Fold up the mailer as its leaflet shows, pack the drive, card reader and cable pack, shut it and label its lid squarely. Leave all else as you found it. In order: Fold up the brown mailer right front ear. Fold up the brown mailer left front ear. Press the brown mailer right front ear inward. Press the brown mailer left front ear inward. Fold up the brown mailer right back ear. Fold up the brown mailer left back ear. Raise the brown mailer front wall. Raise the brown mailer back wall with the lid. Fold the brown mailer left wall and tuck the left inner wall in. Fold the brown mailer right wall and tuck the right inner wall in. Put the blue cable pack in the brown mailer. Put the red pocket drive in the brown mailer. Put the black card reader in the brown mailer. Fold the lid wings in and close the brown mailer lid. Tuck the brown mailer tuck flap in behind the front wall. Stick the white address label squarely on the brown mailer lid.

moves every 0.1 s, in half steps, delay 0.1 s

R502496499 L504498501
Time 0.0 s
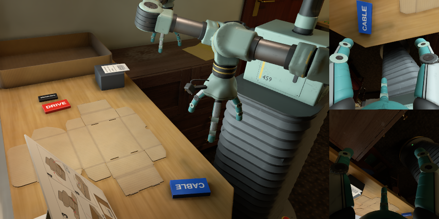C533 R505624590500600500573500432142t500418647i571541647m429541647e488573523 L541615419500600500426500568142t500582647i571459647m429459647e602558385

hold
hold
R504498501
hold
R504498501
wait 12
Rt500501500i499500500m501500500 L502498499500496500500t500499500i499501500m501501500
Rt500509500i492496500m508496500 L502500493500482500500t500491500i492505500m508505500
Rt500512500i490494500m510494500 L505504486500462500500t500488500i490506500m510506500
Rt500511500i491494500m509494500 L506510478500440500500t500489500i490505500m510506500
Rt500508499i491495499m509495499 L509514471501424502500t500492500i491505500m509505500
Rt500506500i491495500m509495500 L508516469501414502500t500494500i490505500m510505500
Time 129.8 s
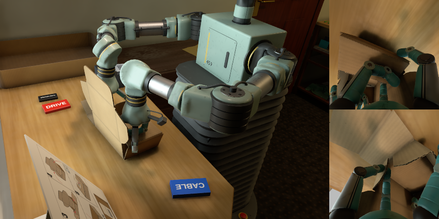C533 R450649472491599495576503435068t500494643i598554628m502507641e451595545 L484647428500600500504500400060t500540641i482510595m455473646e541584387

hold
L502488501m502501500
L502474501
L501450502
L501428502
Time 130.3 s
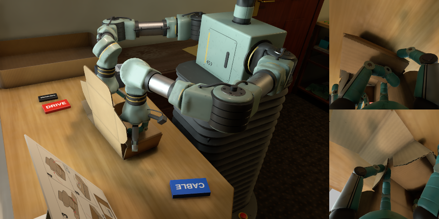C533 R450649472491599495576503435067t500493643i597554628m502507641e451595545 L484644428500600500505500400058t500540639i482510595m458475646e541582387

L501408502
L502406501
L502428501
L502458501m500501501
hold
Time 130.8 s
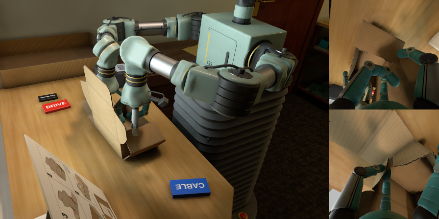C533 R450649472491599495576503435067t500493643i597554628m502507641e451595545 L484629429500600500504500400057t500540639i482510595m458475646e541573388

L502492501
hold
hold
L510498489509492504500t500494496i509495515m510506492
L517498479520482507500t500498501i543475544m506503497
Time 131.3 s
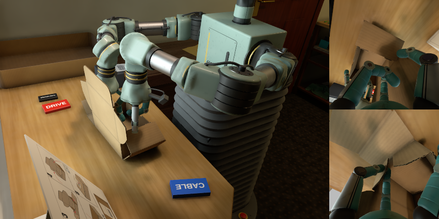C533 R450649472491599495576503435067t500493643i597554628m502507641e452595545 L484628429499600501505501400054t500538638i483510597m460477646e542572388

L526500464534470510500t500503506i552470547
L532500456543464513500t500505507m499499502e588554441
L537502451547460514500i527484511e604564439
L538500448550458516500
L540502448550458516500t500502501
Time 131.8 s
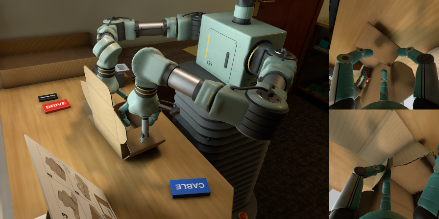C533 R450649472491599495576503435067t500493643i597554628m502507641e452595545 L489629421488596526527528408066t500541644i534480644m464479644e559583377

L538502448548458516500t500500499
L536502455543462513500t500501499
L529500461538468511500
L520498476525478508500
L511498489514488505500
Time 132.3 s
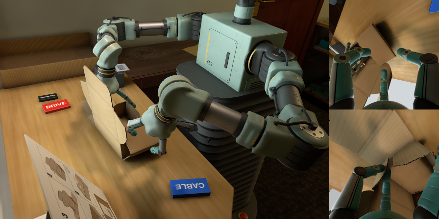C533 R451649472491599495576503435067t500493643i597554628m502507641e451595545 L495629413471583547543555429067t500542644i536479644m464479644e579594371

hold
hold
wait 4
L499498504
hold
hold
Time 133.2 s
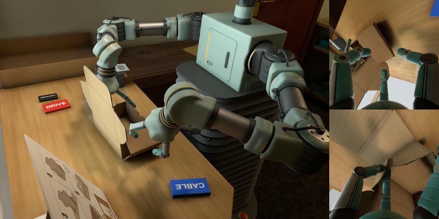C533 R451649472491599495576503435067t500493643i597554628m502507641e452595545 L495629412469582548544557431068t500542644i536479644m464479644e581595371

hold
hold
L508520508510496508500
L516544514523494515500
L520570528535490522500
L513580542540490527500
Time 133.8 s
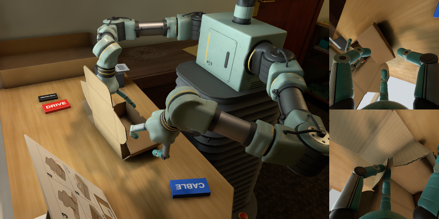C533 R450649472491599495576503435067t500493643i597554628m502507641e452595545 L496633414465577553543563436068t500542644i536479644m464479644e587601371

L495564553533490522500
L481536559521494515500
L473504553508496506500
L473484547498500501500
L473474540490500492500
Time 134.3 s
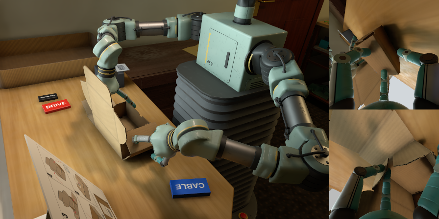C533 R451649472491599495576503435067t500493643i597554628m502507641e452595545 L494642424454563563537578449068t500542644i536479644m464479644e589610372

L473472540482500486500
L472476541477500483500
L470480543474500482500
L471488545472500481500t500500501
L470496543470500479500
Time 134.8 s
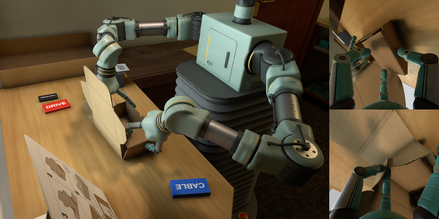C533 R451649472491599495576503435067t500493643i597554628m502507641e452595545 L488638431461574554544567440068t500542644i536479644m464479644e574604373

L476506535464500474500
L482516527459498472500
L489524520452500467500t500499500
L490528517447500464500
L491528515447500463500
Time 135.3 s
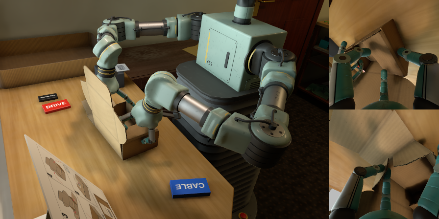C533 R451649472491599495576503435067t500493643i597554628m502507641e452595545 L485642436477592532554540426068t500543645i536479644m464479644e554594379

L493528512449500464500
L496520507462498473500
Ri501503498 Lm499500500
Ri502505497 Lt500498499
Ri502506496
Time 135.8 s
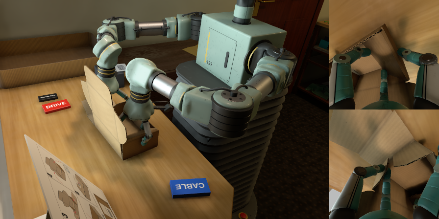C533 R450649472491599495576503435068t500494643i598556627m502507641e452595545 L484646437495600506559508420068t500543645i536479644m464479644e540586388

hold
Ri497501502 L502498501t500499500
Ri495498505 Lm500501500
hold
hold
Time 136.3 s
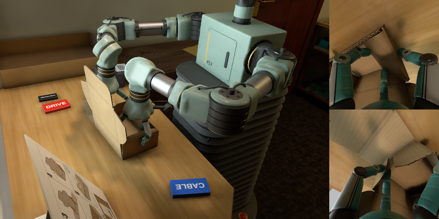C533 R450649472491599495576503435070t500494643i598559625m502507641e452595545 L484647437496600506559507420068t500542644i536479644m463479644e540585388

L504498499
Ri501496501
Ri501495501
Ri501494501 L502498501
Ri501495501
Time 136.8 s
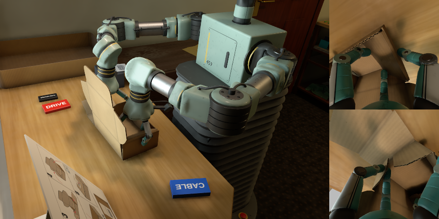C533 R451649472491599495576503435068t500493643i598554628m502507641e452595545 L484647437496600506559507420068t500542644i536479644m464479644e540586388

Ri501499500
Ri501504498 Lt500501500
L500510500t500496494i496503494m505503494
Ri497503501 L501532496498500499500t500501500
Ri495503503 L502546491495500497500t500500501i496503494m504502494
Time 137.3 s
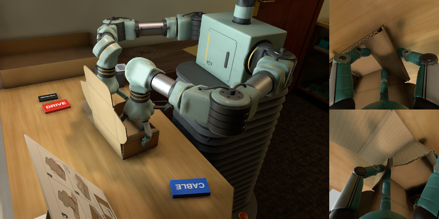C533 R450649472491599495576503435070t500494643i600556625m502507641e452595545 L484647437496600506559507420063t500541642i534480641m466480642e540586388

Ri492503504 L506546490495500495500i496502494m504502494
Ri492502504 L508536490t500500501i496502494m504502494e495514503
Ri493500505 L510526489i496503496m504503496e501506498
Ri496497503 L512518491i497503498m504503498e507510496
L512512491501502502500t500501501i497503500m504503500e509508494
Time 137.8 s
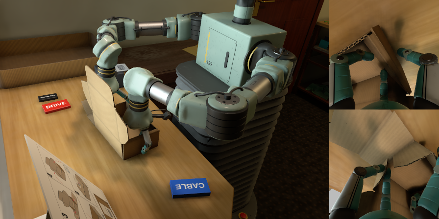C533 R451649472491599495576503435067t500494643i594558628m502507641e452595545 L485655434498600504560504420054t500542644i527483633m472483633e540589388

L511504493503502503500i496504500m503503500
L509498494506502507500i496503500m505503500
L507494496508500508500i496504500m505503500
L505494497508500508500i496504500m505503500
L506494498508500508500i496504499m505504499
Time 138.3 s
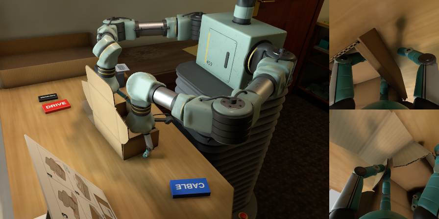C533 R451649472492600495576503435065t500493644i593555630m502507641e452595545 L486656433495600507559508420047t500543645i521486633m478486633e544591385

L504494499508500506500i495504499m505504499
Li495504499m505504499
Li495504500m505503500
Li500501500m505503500
Lm505503499
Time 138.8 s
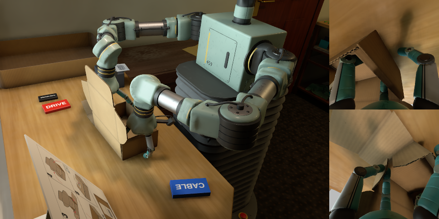C533 R451649472492600495576503435065t500493644i592555630m502507641e452595545 L486655433492599511559513420038t500543645i516490633m484490634e546592383

Lm505504499
Lm505504499
Lm505504499
Lm505504499
Lm506505499
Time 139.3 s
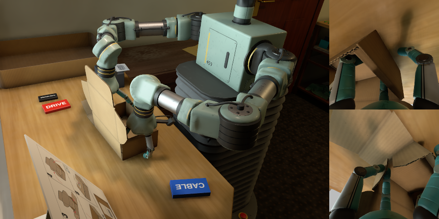C533 R451649472492600495576503435065t500493644i592555630m501507641e452595545 L486655433492599511559513420035t500543645i517490633m488492634e546592383

hold
L501498502498500499500m506505498
L500498506490500494500t500497499i499501499m502503498
L498496507490500492500t500479490i488507492m513509489
Lt500469476i478512482m521513478
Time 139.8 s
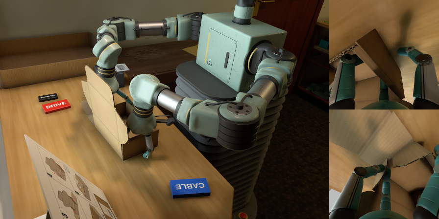C533 R451649472492600495576503435065t500494644i592555630m501507641e452595545 L486655433493599509559511420031t500541645i517491633m492495634e544591385

L499496504495500497500t500469473i475514477m524515471
Lt500484484i481510483m519512478
Lt500483488i478511483m522512479
L502496501t500482489i477511483m523512479
Lt500481487i476511481m524513477
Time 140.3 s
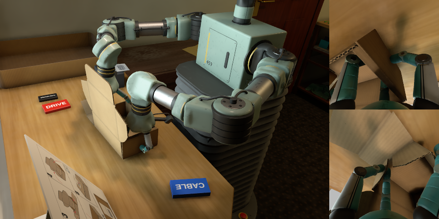C533 R451649472492600495576503435065t500494644i593554630m501507641e451595546 L486655433496600506559507420006t500522632i509498628m499501629e542590386

Lt500479485i475511478m525513475
Lt500478484i474512476m525513473
hold
Lt500478484i473512475
Lt500478483m525513471
Li474512474
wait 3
L502498499497500497500t500481486i477511478m523511476
L504500499495500495500t500492495i489505492m511505491
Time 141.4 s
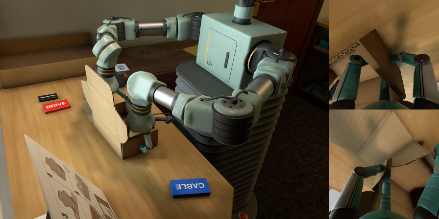C533 R450649472492600495576503435065t500494644i593554631m501507641e451595545 L486655433495600506559508420004t500520633i508499631m499501632e543590386

L505502497490500492500t500501500i499500500m501500500
L507502494488500493500t500502500i501499500m499499500
L507488494t500503500i502499500m498499500
L507472494t500504499i503499499m497499499
L505450497t500508499i509494500m485493499
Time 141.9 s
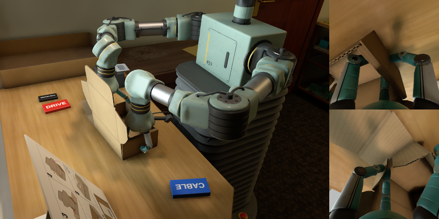C533 R450649472492600495576503435065t500494644i592555630m501507641e452595545 L486655433499600500559501419010t500523633i511497632m496498633e540587387

L503432497t500510500i514490500m476487497
L502422499t500505500i515488500m475487496
L504422499t500499500m480489497
L513442486505500505500t500496500i505496500m490495499
Ri507500496 L520466476512500507500i500500501m502501502
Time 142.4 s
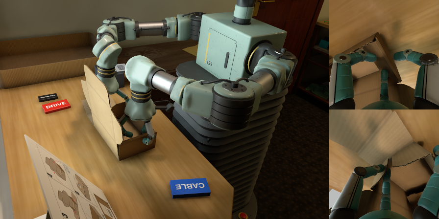C533 R450649472491599495576503435064t500493644i591555631m501507641e452595545 L487642432499600500559500419047t500530633i526485632m469483630e542579387

Ri508498496 L520492476t500498500i498502501m507504503
Ri509497495 L514512484507500504500m508504502
Ri508498495 L507520494i498501500
Ri506500495 L502522501
Ri503503496 L501520504
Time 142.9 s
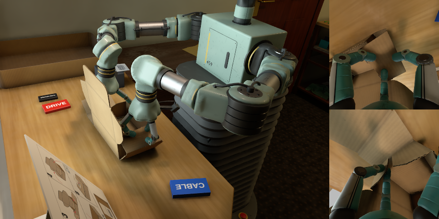C533 R450649472491599495575504435070t500493644i601554625m502507641e452595545 L489642428496600506559507420040t500528633i524486633m476486632e548582383

L501518502i499501500
L502520499
L502524499
L502526499m500499502
L502526499i501499504m500499503
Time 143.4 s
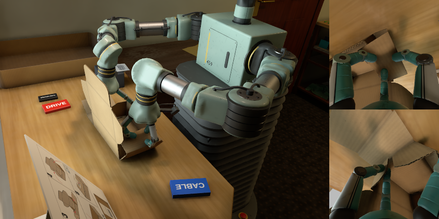C533 R450649472491599495576504435071t500493644i603556622m502507641e452595545 L489644429495600506559508420038t500528633i523487630m476487630e548583383

Lt500499500i501498503m499498503
Lt500497499i498501501m502501501
L504520499t500495498i495503500m505503499
L504516499t500494497i493504498m507504498
Lt500495498i493503499
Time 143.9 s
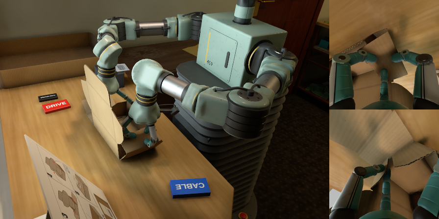C533 R450649472491599495576503435071t500494644i603556622m502507641e452595545 L489644429495600506559508420033t500524631i521489628m479488629e548584383

L504512499t500499500i496501501m503501501
Lt500502501i500499503m500500503
Lt500503502i503498504m498499504
Lt500504502i504497505m497498504
Li505497505m496498504
Lt500503502m495497504
R502498499500498500500 Lt500503502i506497505
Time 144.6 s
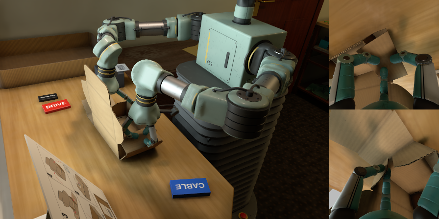C533 R450649472491599495576504435072t500494644i603556622m502507641e452595545 L489644428495600506559508420026t500523630i516490628m483490628e548583383

R504500499502496499500
R505502497501492498500 Li506497505
R505504497503492497500 Lt500503502m494497504
R505504497503490495500 Li507497505
R506506498i493500506
R506506498501492498500i492502506
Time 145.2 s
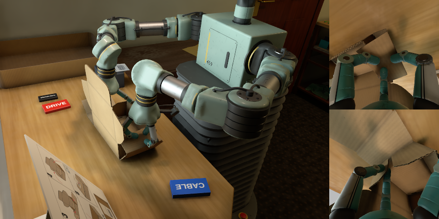C533 R451649472493600496579503439072t500494644i603557622m501507641e452595544 L489644428495600506559508420027t500524631i517490628m482489628e548583383

Ri493500505
Ri494499505
R501504498500498500500i495497505
Ri496497503
hold
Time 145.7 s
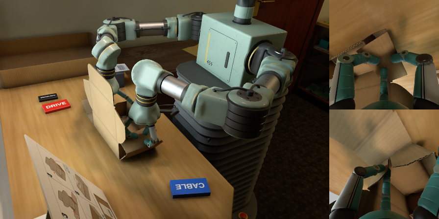C533 R452650472494600496581502441068t500494643i596557627m501508642e452595544 L489644428495600506559508420028t500524631i517490628m482489628e548583383

R500502500
Ri505502495
Ri506503495 L502510501m495498504
Ri505502496 L502500501t500505506i510495508m492496508
Ri505502495 L502486501t500513513i513493512m487493513
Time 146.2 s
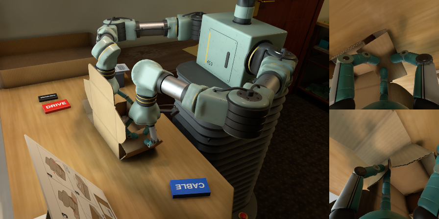C533 R452650471495600496581502441069t500494643i598556626m501508642e452595544 L489644428495600506559507420029t500525632i517490629m481489629e548583383

Ri504502495 L502462501t500518514i520489517m484491515
R500502500 L502444501500502500500t500519511m481489514
L505436497503506505500t500514505i519489510m482490510
L509436487509512512500t500505502i513493505m491495505
L519452470517524524500t500500501i504498502m498499501
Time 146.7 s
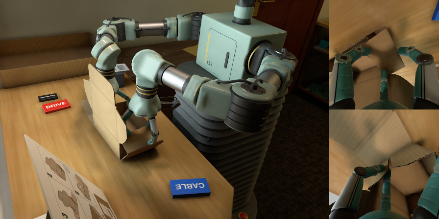C533 R452650471495600496581502441068t500494643i598556627m501508642e452595544 L490633427492599509556511418080t500546647i543476648m458476648e550578382

L526474456526536535500i498501499m502501499
L529492447532544541500i496502499
L530502442535546545500
L530506442535546545500
L530508442533546545500
